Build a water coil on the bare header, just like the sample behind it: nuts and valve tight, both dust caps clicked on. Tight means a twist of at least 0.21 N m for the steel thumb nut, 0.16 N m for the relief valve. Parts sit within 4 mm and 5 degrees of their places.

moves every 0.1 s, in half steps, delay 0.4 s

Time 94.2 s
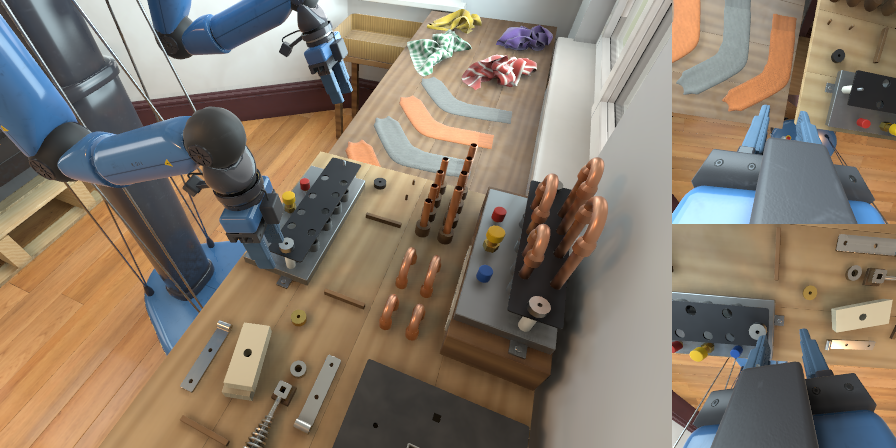C549 R467629345514599498488499401044e386593374 L500622458534593484458500409040e405591478

R469510402500450500500
R471512400500450500500
R471512400500452500500
R471510400500452500500
R471510402502452498500
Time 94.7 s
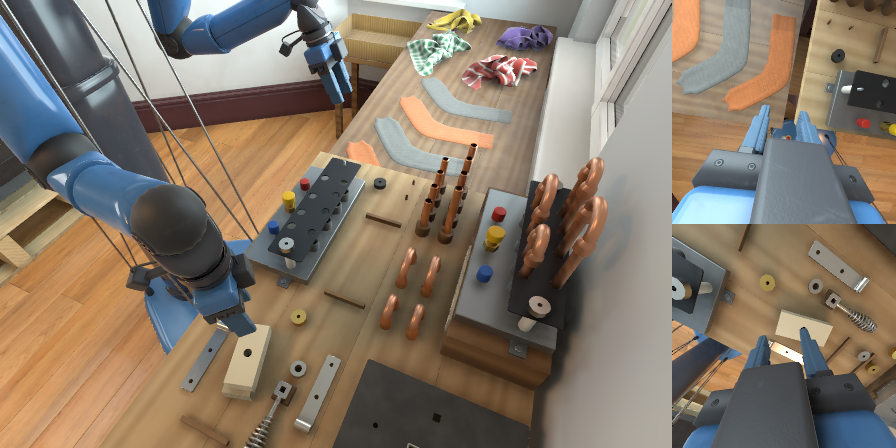C549 R458632318512599505535500406044e392591365 L500622457534593484458500409040e404591478

R470510406502452498500
R475512415500456498500
R481514430501464496500
R485522453500474498500
R492526474498482498500
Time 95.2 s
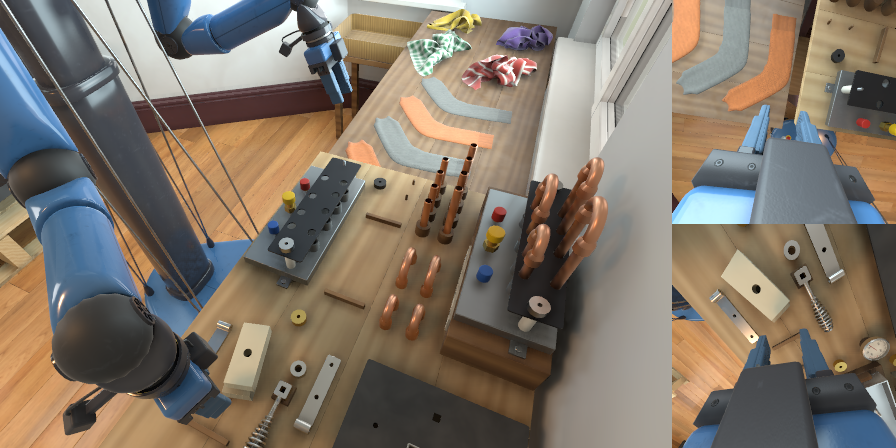C549 R450635291509599512573501432044e398586348 L500622457534593484458500409040e404591478

R498518489
R498508498500498500500
R500502502
hold
R500502500
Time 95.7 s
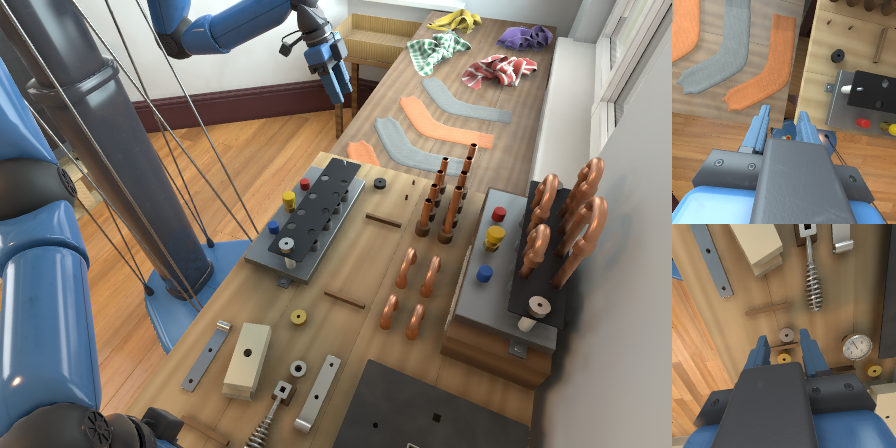C549 R446641274508598516590500457044e402578334 L500622457534593484458500409040e404591478

hold
hold
hold
R502524500
R502550500498500500500
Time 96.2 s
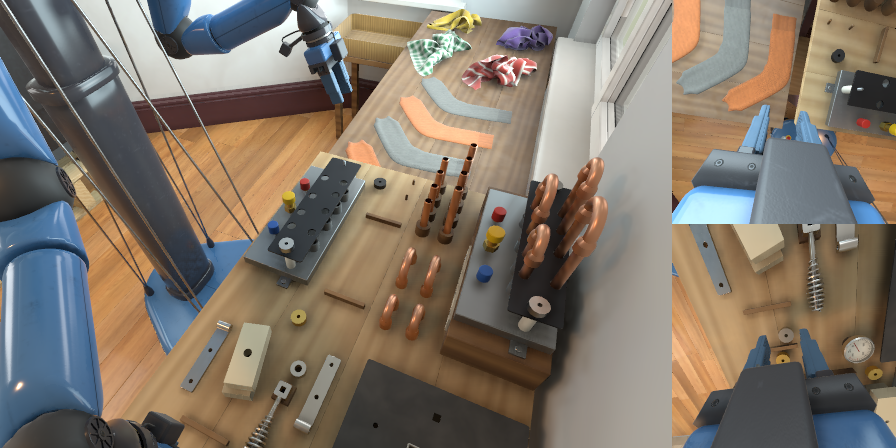C549 R445642274507598516591500458044e402578334 L500622457534593484458500409040e405591478

R500556500
R500548500
R500528500
hold
hold
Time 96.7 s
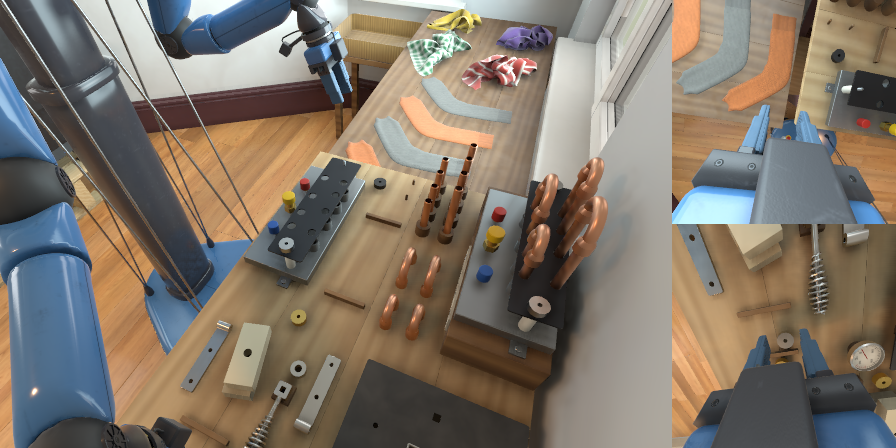C549 R446649274507599515591500458044e402578333 L500622457534593484458500409040e405591478

R500498502500500500460
R500500500500500500460
R500500500500500500460
hold
R500500500500500500465
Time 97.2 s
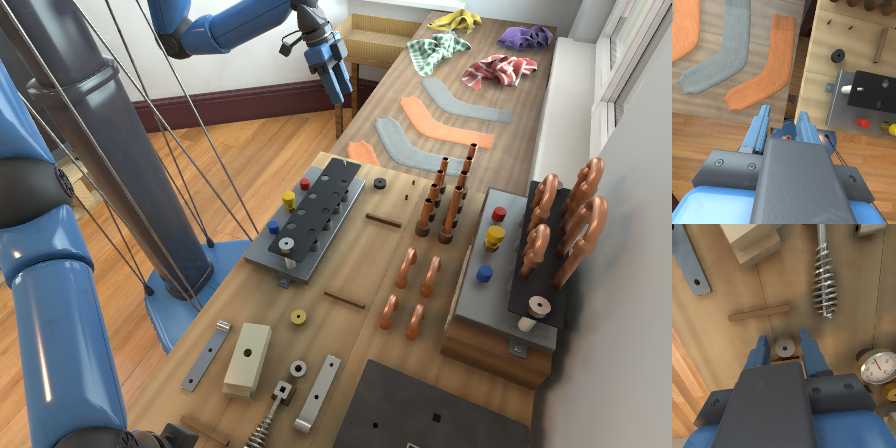C549 R446654274507599515591500458044e403577332 L500622457534593484458500409040e405591478

hold
hold
hold
hold
hold
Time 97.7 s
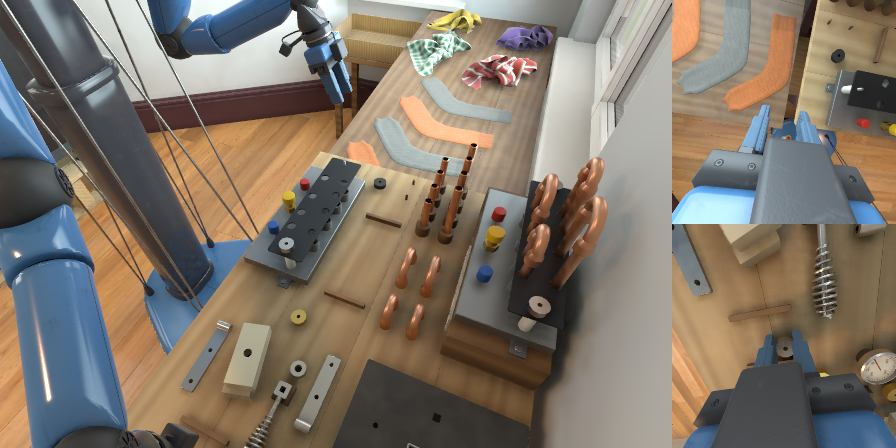C549 R446654274507599515591500458025e403577332 L500622457534593484458500409040e405591478

hold
R503496507
R506492513
R504494511
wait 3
R500472500
R500442500
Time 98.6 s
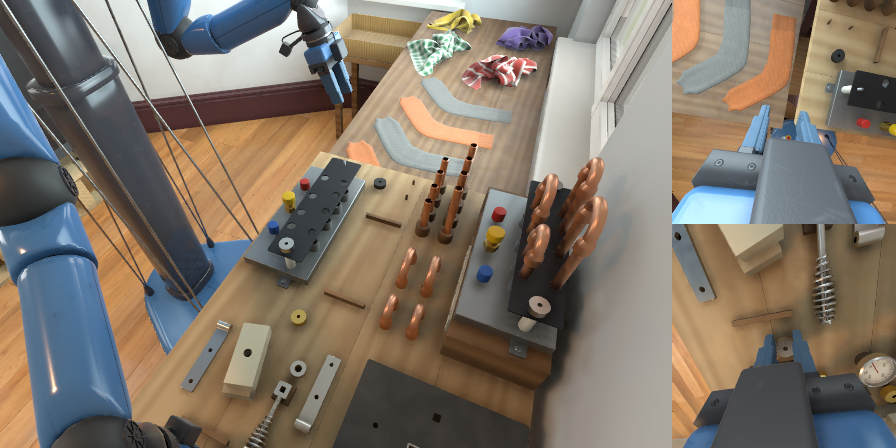C549 R447654276507599515591500458025e403578334 L500622457534593484458500409040e405591478

R501424506500504502500
R507420519500512502500
R519434548500520502500
R531454576500526502500
R536472593500530502500
R539484599500530502500
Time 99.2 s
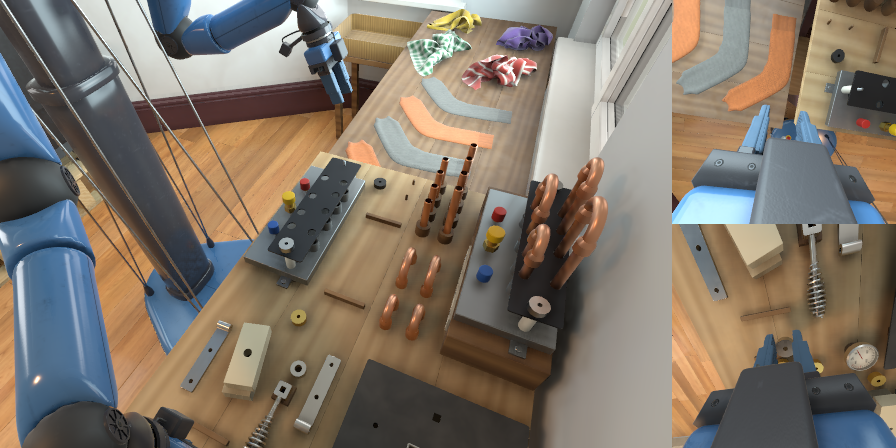C549 R447643276507599515590500457025e402579336 L500622457534593484458500409040e405591478

R541492602500530502500
R539494599500530502500
R539496599500532502500
R539496599500532500500
R541494600500530500500
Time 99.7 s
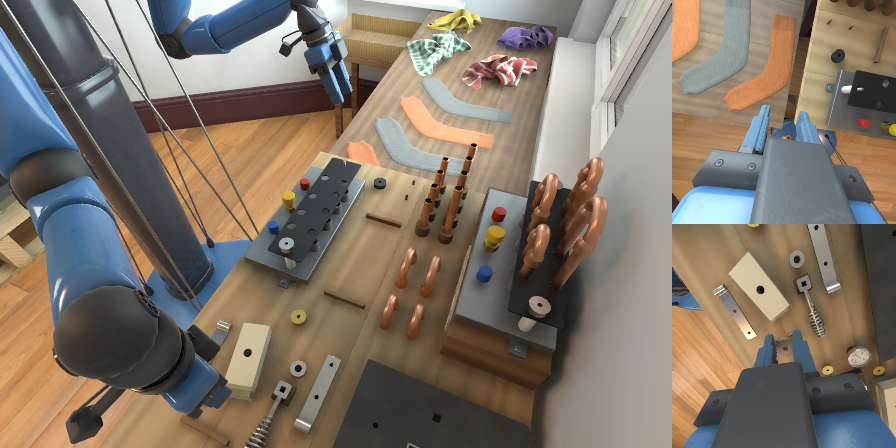C549 R455631296509599511577500436025e399586351 L500622457534593484458500409040e405591478

R541494600500530500500
R541494600500530500500
R539494601500530500500
R539494601500530498500
R539494599500530498500
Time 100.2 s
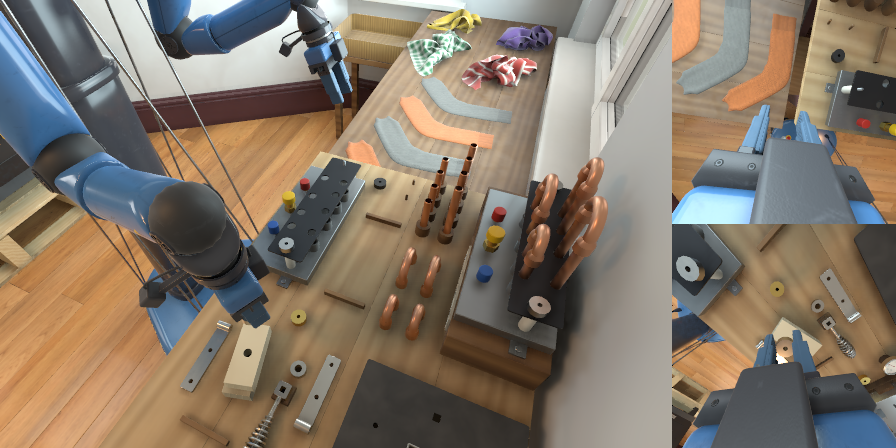C549 R465629324510599506555500417025e396590364 L500622457534593484458500409040e405591478

R539494599500530498500
R541494600500532498500
R541494600500532498500
R541494600502530498500
R541492600502530498500
